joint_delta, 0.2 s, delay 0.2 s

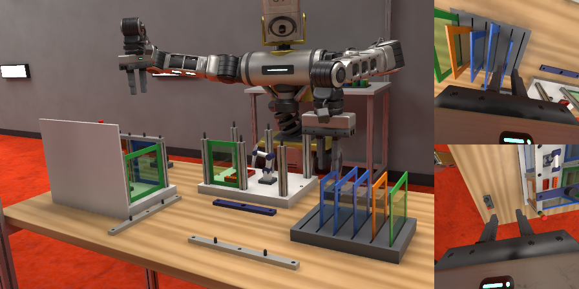R joints 117 74 -88 98 -78 116 -58, 380 -401 315, 0 0 -100, 100 -9 0, 39. L joints 101 36 -106 57 -77 87 14, 576 306 168, 0 -1 -100, -8 -100 1, 20. Torso joints 415. Base. Camera 1548 579 477, -84 -49 -24, -49 87 -7

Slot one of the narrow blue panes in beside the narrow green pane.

L459501496503488456498500 B500500500
